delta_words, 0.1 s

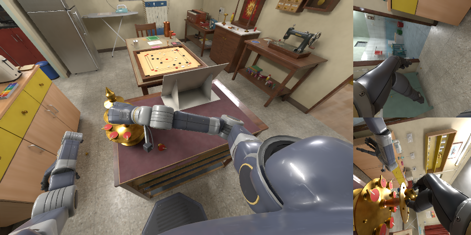R -237 378 319, -44 65 62, -90 -37 -24, 13, tips 15 27 124, 15 64 126, 6 45 63, -10 43 56, -22 41 51. L -575 676 136, 21 77 -61, 94 0 34, 96, tips 15 12 123, 21 -106 124, 4 -106 125, -13 -107 122, -28 -104 102. Base. Head -20 50. Camera 1438, 0 77 64, 100 0 0

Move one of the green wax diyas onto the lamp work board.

R right 12 up 7 near 17 close 13t501515496i502484495m500500500r499500500l500500500 L right 0 E500500
